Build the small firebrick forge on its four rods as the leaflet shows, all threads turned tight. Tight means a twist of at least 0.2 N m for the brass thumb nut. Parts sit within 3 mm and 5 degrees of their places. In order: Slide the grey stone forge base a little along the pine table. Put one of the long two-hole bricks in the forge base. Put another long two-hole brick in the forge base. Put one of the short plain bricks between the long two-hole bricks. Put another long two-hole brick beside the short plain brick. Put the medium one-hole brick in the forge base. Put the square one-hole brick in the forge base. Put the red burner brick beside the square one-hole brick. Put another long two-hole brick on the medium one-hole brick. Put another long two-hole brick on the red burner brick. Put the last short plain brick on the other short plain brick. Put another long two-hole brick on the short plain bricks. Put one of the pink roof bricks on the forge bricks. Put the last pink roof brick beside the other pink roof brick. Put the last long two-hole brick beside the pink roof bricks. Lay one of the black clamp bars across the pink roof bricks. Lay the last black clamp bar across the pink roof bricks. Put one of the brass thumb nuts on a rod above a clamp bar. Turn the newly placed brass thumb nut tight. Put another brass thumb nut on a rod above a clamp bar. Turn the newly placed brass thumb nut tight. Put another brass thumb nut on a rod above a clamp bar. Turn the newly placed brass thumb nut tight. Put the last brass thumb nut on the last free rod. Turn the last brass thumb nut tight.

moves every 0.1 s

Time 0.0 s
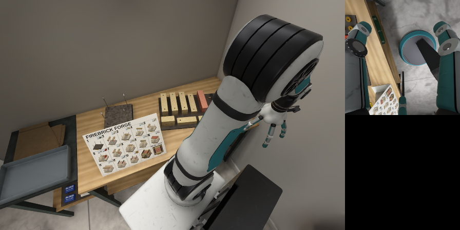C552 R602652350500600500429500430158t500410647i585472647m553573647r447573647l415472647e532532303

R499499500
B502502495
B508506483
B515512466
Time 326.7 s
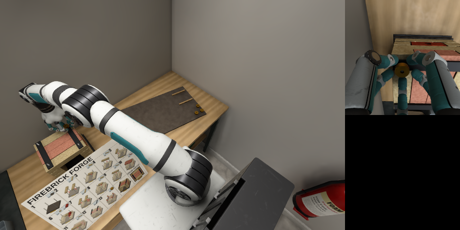C552 R351678371500600500496500400036t500474646i525492646m515521647r485521646l475492646e437584325

R502499500500446500500
R502499500500447500500
R501499500500448500500
R501499500500464500500
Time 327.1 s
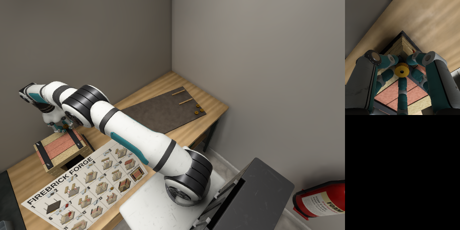C552 R351678371500600500567500426036t500474646i525492646m515521647r485521646l475492646e437584325

R502499500500485500500
R502498500
hold
Ri499500500m499499500r500499500
Rt500504500i496501500m497496500r502497500l503501500
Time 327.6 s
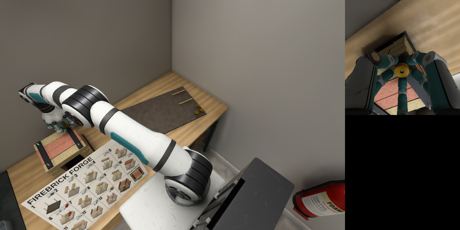C552 R351678371500600500577500436036t500474646i524492646m515521647r485521646l475492646e437584325

Rt500507500r503496500l507502500
Rt500504500i495501500m497496500
Rt500504500i495502500m497496500r503496500l504502500
R502499500500501500500t500504500i495502500m497496500r503496500l500501500
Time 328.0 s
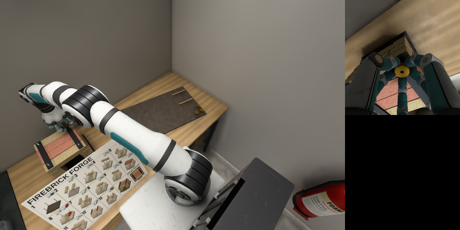C552 R351678371500600500577500436026t500479646i520493647m512517647r488517647l480493647e437584325

R502499500500504500500t500501500i499501499m499498499r501499499l502501499
R502499500500519500500t500504497i494502496m495494495r504495496l509503496
R502499499500539500500t500508495i489504493m492489492r507490493l515504492
R502499500500550500500t500510495i487504493m491488492r507489493l516505492
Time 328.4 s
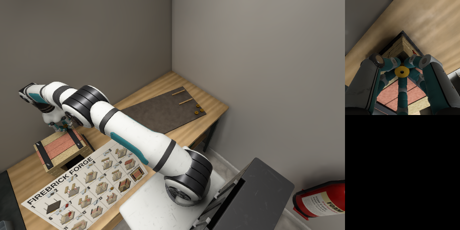C552 R351678371500600500562500422022t500480646i517494646m511515646r489515646l481494646e437584325

R502498500500553501500t500510495i487504493m490488492r507489493l516505491
R502498500500553501500t500512494i485505491m489486490r509487491l518506490
R502498500500553500500t500513493i483505490m487485488r510485490l519506488
R502498500500553500500
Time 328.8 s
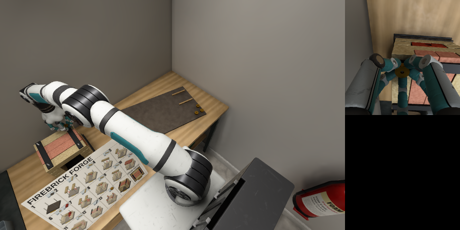C552 R351678371500600500480500402020t500482645i517495645m511514646r490515645l482494646e437584325

R502498500500553500500t500512493
R502497500500553500500
R502497500500554500500
R502498500500554500500
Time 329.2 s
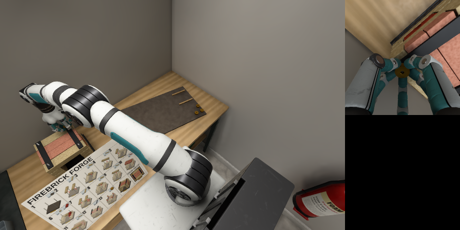C552 R351678371500600500417500445020t500482645i517495645m511514646r490515645l482494646e438584325

R502497500500553500500
R502497500500553500500
R502497500500553500500
R502497500500553500500
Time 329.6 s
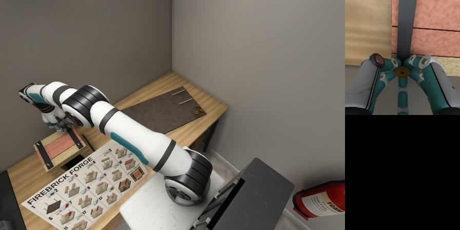C552 R351678371500600500402500519020t500482645i517495645m511514646r490515645l482494646e437584325

R502497500500553500500
R502497500500553500500
R502497500501554500500m485485488r508484490
R502497500501554500500
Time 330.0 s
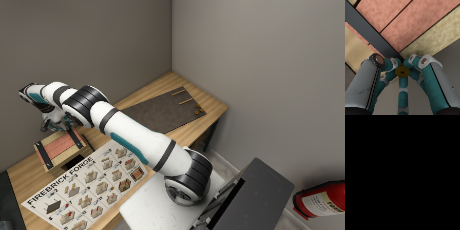C552 R351678371500600500436500577020t500482645i517494645m512514646r491515645l483495645e437585325

R502497500500553501500
R503497500500553501500i484508490m484487488r505483490l519502489
R503497500500554500500i486511490r503481490l521498489
R503497499500554500500i487513490m482490489r501480490l521496489
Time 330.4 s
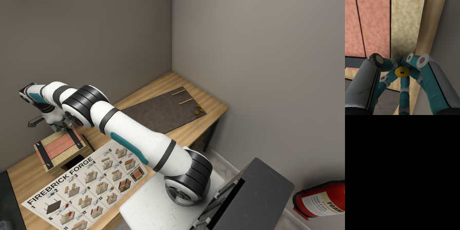C552 R351678371500600500518500598020t500482645i515490645m513511645r494517645l482499645e438584325

R503497499500554500500i487514490m481491489r500480490l521495489
R503497499500554500500i488515490r499479490l521494489
R502497499500554500500t500513493i488517490m480492489l522492489
R502497499500554500500i489518491r497478491l522491489
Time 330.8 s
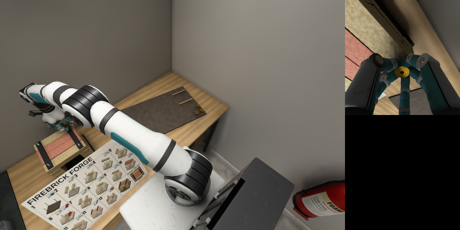C552 R351678371500600500582500557019t500482645i514489645m513511645r495517644l482499645e438584325

R502497499501543500500i489520490m480493489l523490488
R502497499501523500500i490521490r495477490l523489488
hold
Rt501513492i490522490m479494489
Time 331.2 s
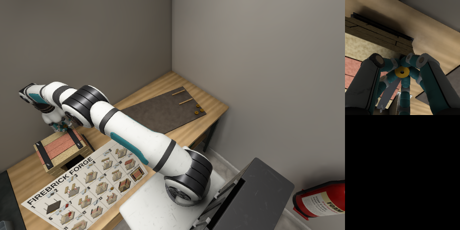C552 R351678371500600501597500523019t500482645i514489645m513511645r496517645l482499645e437584325

hold
Rt500507496i494511495m491495495r498488495l512496494
Rt500500501i499500500m500499500r500499500l501500500
Rt500499500i501500500m500501500r499500500l499500500
Rm499501500r498500500l499499500
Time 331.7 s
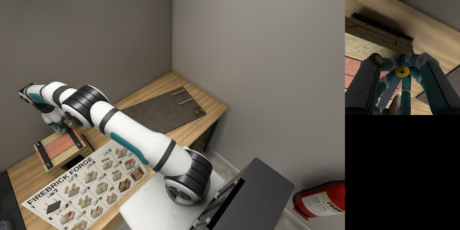C552 R351678371500600501597500523023t500480646i514486645m515511646r497519645l481500646e437584325

Rt500500499i501502500m499502500r498500500
Rt500499500i501501500r498500500l499498500
Rt500495500i505501500m502505499r496503500l495497500
Rt500494500i508502500m502508499r492504500l495495500
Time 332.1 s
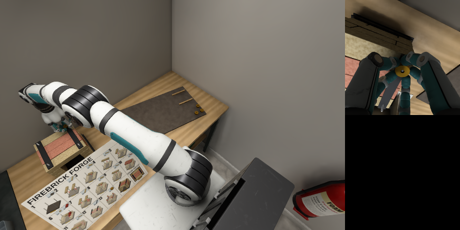C552 R351678371500600501598500522025t500479646i516487645m515513646r495520645l480498645e437584325

Ri510502500m501508500r492502501l496495501
Rt500498500i506504501m500505501r494501501
Rt500500501r496499501l499498501
Rt500500501m500501501
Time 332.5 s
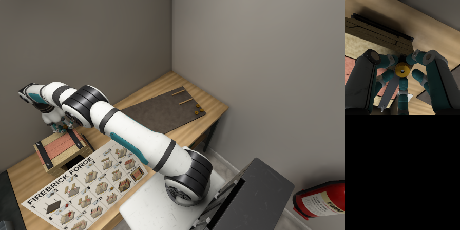C552 R351678371500600501598500522036t500474646i525491646m516521646r486522646l475493646e437584325

hold
Rl499499500
hold
R503491500l500499500
R505477501500498500500
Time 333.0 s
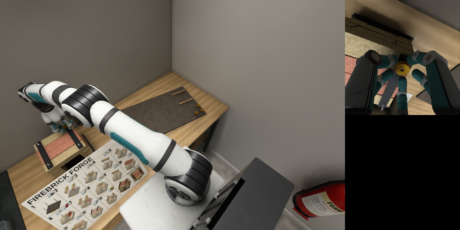C552 R351676371500600501598500522037t500474647i525492646m516521646r485521646l475492646e438584325

R516469504500494500500
R532471508499488500500
R544481512499482500500
R550495514500479500500
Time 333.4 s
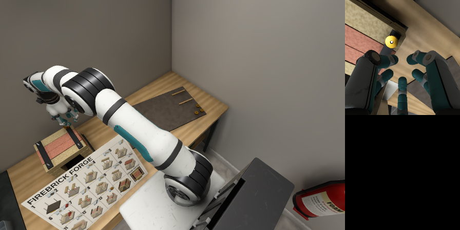C552 R364666375500600500591500541037t500474647i525492646m516521646r485521646l475492646e445569325

R552506514500478500500
R553510514500478500500
R553510514500478500500
R553510514500478500500
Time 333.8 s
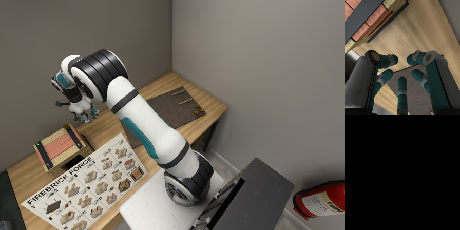C552 R386670380499600500573500568037t500474647i525492646m516521646r485521646l475492646e456558327

R553510515500478499500
R553510515500478499500
R553510514500478499500
R553510514500478500500
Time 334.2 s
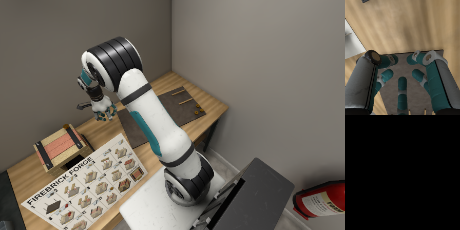C552 R406675386500600500551500586037t500474647i525492646m516521646r485521646l475492646e466552329

R552510514500478500500
R552510514500478499500
R552510515500478499500
R553510515500478500500
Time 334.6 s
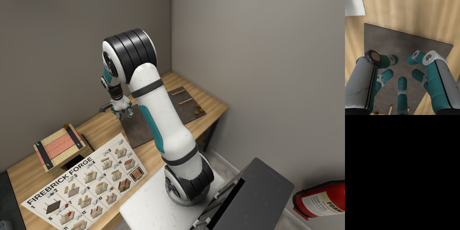C552 R430680393500600500516500599037t500474647i525492646m516521646r485521646l475492646e475549332

R553510514500478500500
R553510514500478500500
R552511514500478499500
R552510514500478499500
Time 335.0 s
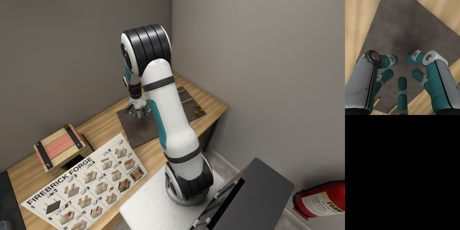C552 R450684398499600500488500599037t500474647i525492646m516521646r485521646l475492646e483547337

R552510513500478500500
R552510514500478500500
R552511514501478499500
R552510514501477499500
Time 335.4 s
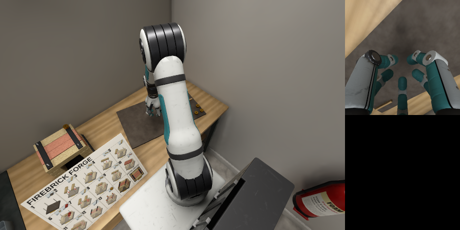C552 R474690405500600500453500588037t500474647i525492646m516521646r485521646l475492646e492549342

R552510514500477500500
R552510514500478500500
R551510514501478499500
R551510513501478499500
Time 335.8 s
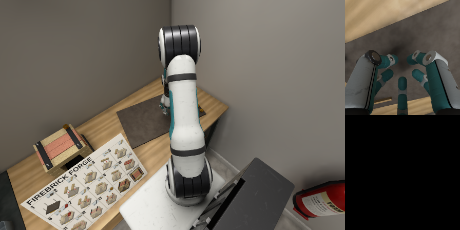C552 R494694411500600500430500571037t500474647i525492646m516521646r485521646l475492646e502552347

R551511513500478500500
R552510514500478500500
R552510513500478499500
R552510513501478499500
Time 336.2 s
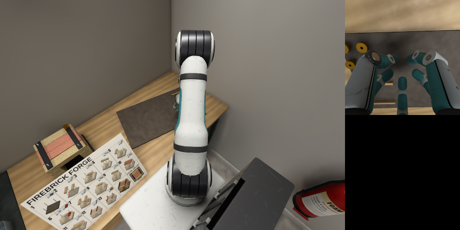C552 R518699417500600500409500541037t500474647i525492646m516521646r485521646l475492646e513557353

R551510513501478500500
R551510513500478500500
R544511511500481499500
R531513508501486499500
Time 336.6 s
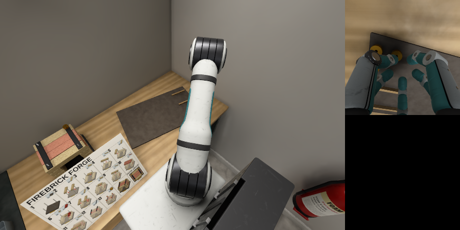C552 R538704423499600499401500513037t500474647i525492646m516521646r485521646l475492646e523564357

R517511504501492499500
hold
R501500499
hold
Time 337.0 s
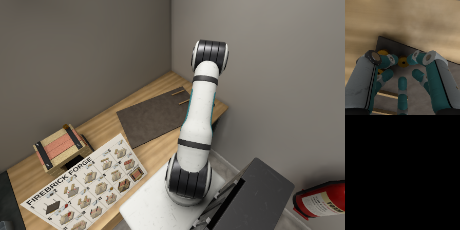C552 R541707423500600500400500508037t500474647i525492646m516521646r485521646l475492646e526567359

hold
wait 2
R498499498
R497499498
hold
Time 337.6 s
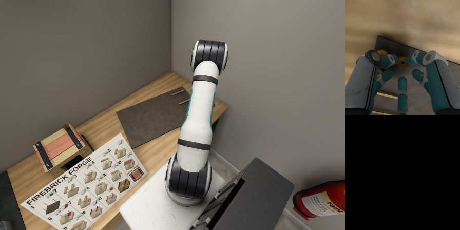C552 R541707423500600500400500508037t500474647i525492646m516521646r485521646l475492646e526567359

hold
hold
R500508499
R500517499
R500521499
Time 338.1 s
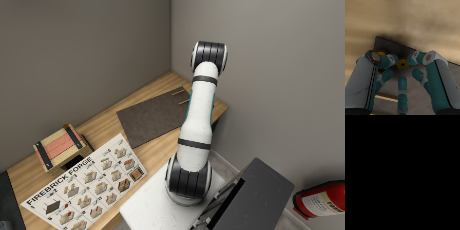C552 R541711424500600500400500509037t500474647i525492646m516521646r485521646l475492646e526569360

R500517498
R500509498
R500502499
hold
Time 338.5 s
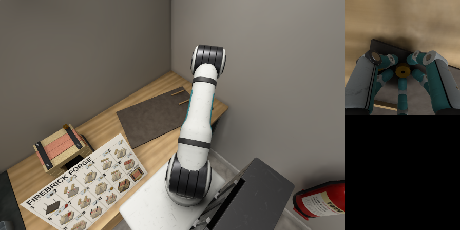C552 R541716423500600500400500509037t500474647i525492646m516521646r485521646l475492646e527573362

hold
Rt500502500i499500500m499499500l501501500
Rt500505500i496502500m497497500r502497500l504502500
Rt500505500i493503500m495494500r504494500l508503500
Rt500505500i496502500m497496500r505493500l504501500
Rt500505500i496501500m497496500r503496500l505501500
